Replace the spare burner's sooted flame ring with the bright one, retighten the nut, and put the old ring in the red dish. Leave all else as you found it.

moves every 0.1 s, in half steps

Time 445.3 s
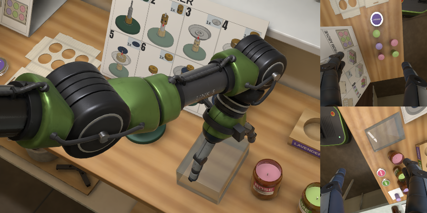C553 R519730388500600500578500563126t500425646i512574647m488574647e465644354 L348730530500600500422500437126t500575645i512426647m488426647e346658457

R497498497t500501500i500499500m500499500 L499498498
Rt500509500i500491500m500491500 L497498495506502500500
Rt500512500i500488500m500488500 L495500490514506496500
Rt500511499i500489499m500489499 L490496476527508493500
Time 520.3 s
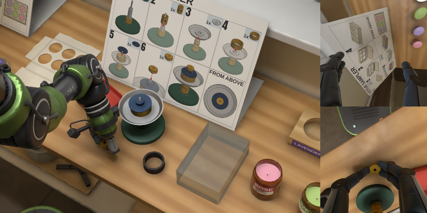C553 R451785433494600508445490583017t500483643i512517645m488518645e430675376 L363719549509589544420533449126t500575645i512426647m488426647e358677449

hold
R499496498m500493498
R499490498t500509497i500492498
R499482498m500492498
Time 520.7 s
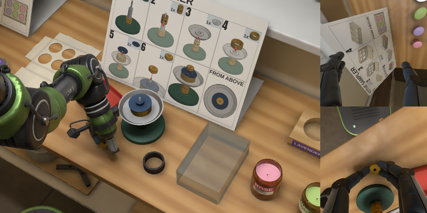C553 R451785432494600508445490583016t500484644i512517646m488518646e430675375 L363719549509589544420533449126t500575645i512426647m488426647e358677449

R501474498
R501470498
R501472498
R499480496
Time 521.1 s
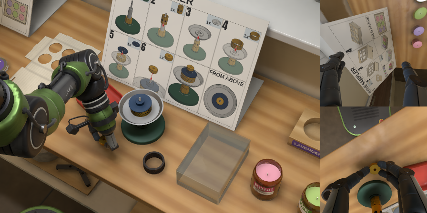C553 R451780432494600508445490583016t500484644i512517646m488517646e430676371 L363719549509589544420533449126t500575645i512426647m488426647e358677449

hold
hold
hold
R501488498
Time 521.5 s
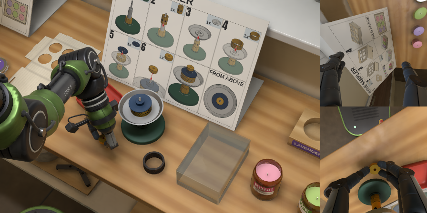C553 R451779432494600508445490583016t500484644i512517646m488517646e429676370 L363719549509589544420533449126t500575645i512426647m488426647e358677449

R501472498
R504444501
R510420503
R527400514502504499500
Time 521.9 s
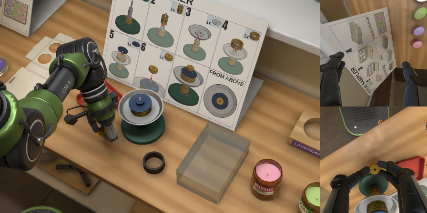C553 R452770433494599508445490583016t500484644i512517646m488517646e429677367 L363719549509589544420533449126t500575645i512426647m488426647e358677449

R548392523501506498500
R571402540501506498500
R589418552
R594438555
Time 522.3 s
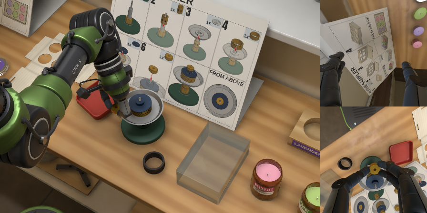C553 R464754440495599509447490584016t500484644i512517646m488517646e430677368 L363719549509589544420533449126t500575645i512426647m488426647e358677449

R589454550499500502500
R568476537
R545490524
R522500511500498500500
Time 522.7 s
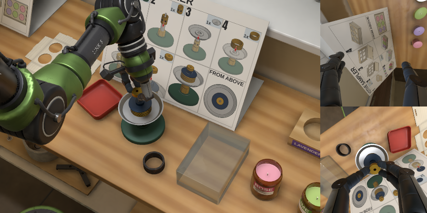C553 R475750446494599509447489584016t500484644i512517646m488517646e436674378 L363719549509589544420533449126t500575645i512426647m488426647e358677449

R510500503
hold
R501498498501500498500
hold
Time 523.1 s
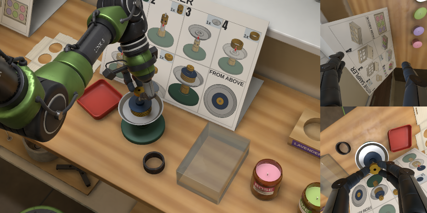C553 R476750447494599509446490584016t500484644i512517646m488517646e437673379 L363719549509589544420533449126t500575645i512426647m488426647e358677449

hold
hold
R499506498t500515494i500487495m500487495
R499510498t500517493i500485495m500486495
R499514498m500485494
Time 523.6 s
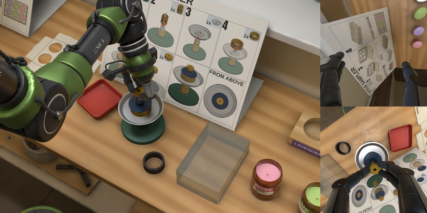C553 R475751447495599509446490584015t500484644i512516646m488517646e437673379 L363719549509589544420533449126t500575645i512426647m488426647e358677449

R501514498
R501512498t500517493i500485494
R501508496
R499506498
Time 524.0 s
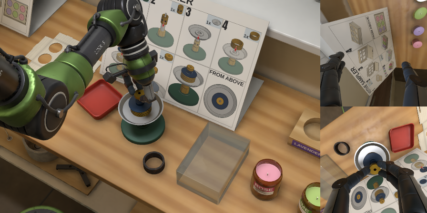C553 R475753447495599509446490584015t500484644i512516646m488517646e437673380 L363719549509589544420533449126t500575645i512426647m488426647e358677449

R499504498
R499506498
hold
R501506496
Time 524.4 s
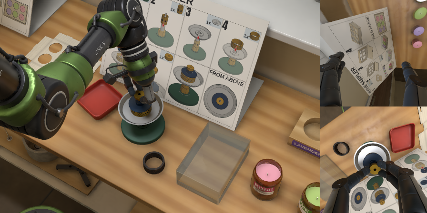C553 R475754447495599509446490584015t500484644i512516646m488517646e437673380 L363719549509589544420533449126t500575645i512426647m488426647e358677449

R501508498
R501508498
R499506498500504500500
R499502498500520500500
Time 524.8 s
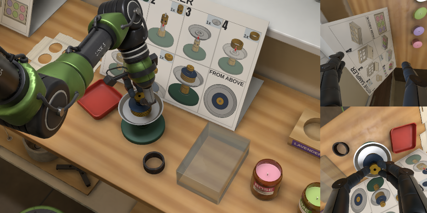C553 R475756447495599508447490584015t500484644i512516646m488517646e437673381 L363719549509589544420533449126t500575645i512426647m488426647e358677449

R499502498502542501500
R496502499502580501500
R496502499502612501500
R496500499500634500500
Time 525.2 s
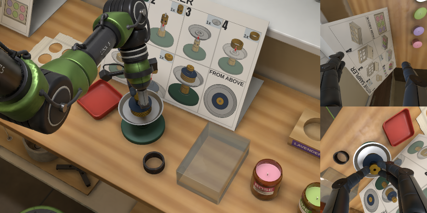C553 R475756447498599511481489598015t500484644i512516646m488516645e439672383 L363719549509589544420533449126t500575645i512426647m488426647e358677449

R496500499499644502500
R496500501499646502500
R496500501499646502500
R498500501499646502500
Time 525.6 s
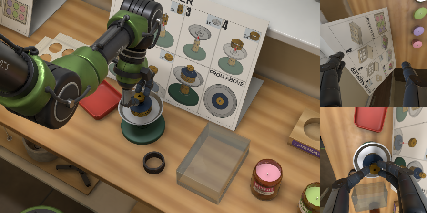C553 R474756447507599509559489580015t500484644i512516646m488516645e442671384 L363719549509589544420533449126t500575645i512426647m488426647e358677449

R498500501501646502500
R499502502501648502500
R499502502502648501500
R501502502502648501500
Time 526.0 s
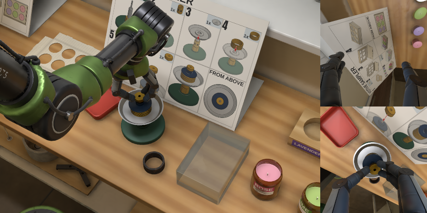C553 R474756447511599501599489510015t500484644i512516646m488516645e442673379 L363719549509589544420533449126t500575645i512426647m488426647e358677449

R501500502502648501500
R504500501502648501500
R504502501502648501500
R504502499502646501500
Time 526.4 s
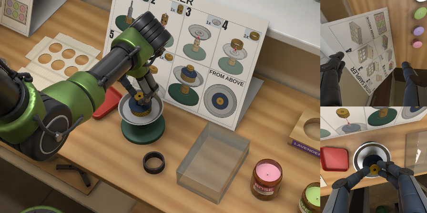C553 R474756448508599491573488433015t500484644i512516646m488516645e438675371 L363719549509589544420533449126t500575645i512426647m488426647e358677449

R504502499502646499500
R505500497502642499500
R503500497503636497500
R502500499505600497500
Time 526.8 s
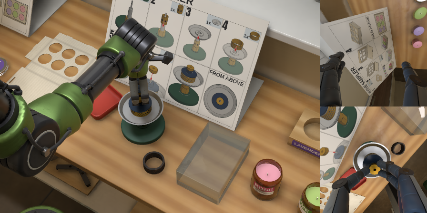C553 R475756448499599488501488401015t500484644i512516646m488516646e433677365 L363719549509589544420533449126t500575645i512426647m488426647e358677449

R501500498505558497500
R501500498502522499500
hold
hold
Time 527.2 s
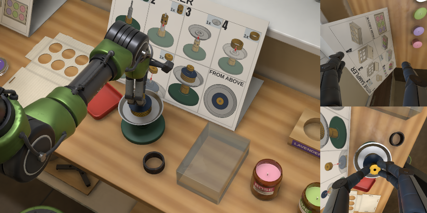C553 R475756448497599490476490403015t500484644i512516646m488517646e432677364 L363719549509589544420533449126t500575645i512426647m488426647e358677449

hold
Rt500511496i500491497m500491497
R499502498500490500500t500502500i500498500m500498500
R497502497500456500500t500499500i500501500m500501500
R497502497500418500500t500497500i500502500m500502500
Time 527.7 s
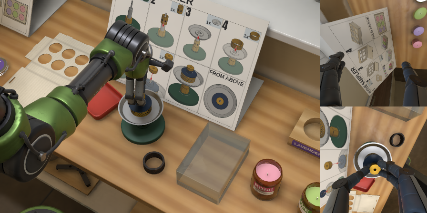C553 R475756448498599490483490402017t500483644i512517646m488518646e432677364 L363719549509589544420533449126t500575645i512426647m488426647e358677449

R495502496500382500500t500497500i500503500m500503500
R497500497500362500500t500495500i500506500m500506500
R495498496502352501500t500494500i500506500m500506500
R497498497501348502500t500494500i500505500
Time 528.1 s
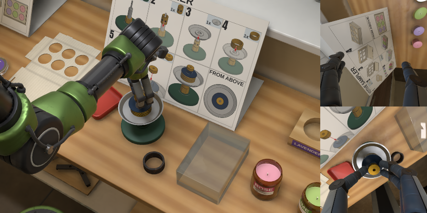C553 R475756448506599490552488415029t500477644i512522646m488523646e435676368 L363719549509589544420533449126t500575645i512426647m488426647e358677449

R497498497501346502500t500496501
R497498497499346502500t500499501
R497498495499346502500
R499498496499346502500
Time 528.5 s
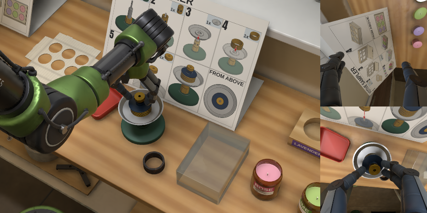C553 R474757448511599499598489486034t500473645i512525646m488525646e441674376 L363719549509589544420533449126t500575645i512426647m488426647e358677449

R500498494498346501500
R500496494498346499500
R502496494498346499500
R504498495498346499500
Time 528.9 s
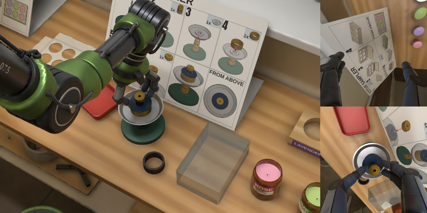C553 R474756447508599509573488568034t500474645i512525646m488525646e443671383 L363719549509589544420533449126t500575645i512426647m488426647e358677449

R504498495498346499500
R504498495498346499500
R503498497499346498500
R503500497499346498500
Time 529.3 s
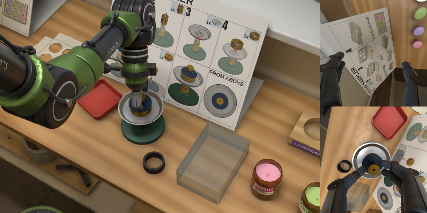C553 R475756447499599511494489599034t500474645i512525646m488525646e440671384 L363719549509589544420533449126t500575645i512426647m488426647e358677449

R503500497499346498500
R502498499501346498500
R502498499501346498500
R502498501501346498500
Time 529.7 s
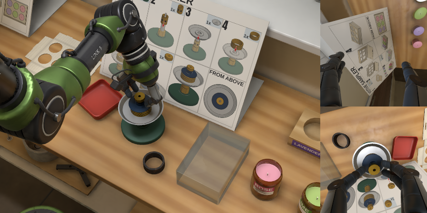C553 R475756447490599506419489558034t500474645i512525646m488525646e435674377 L363719549509589544420533449126t500575645i512426647m488426647e358677449

R501500502501346498500
R499500502502346499500t500501500
R499500502502350499500t500505500i500496500m500496500
R499498502504356499500
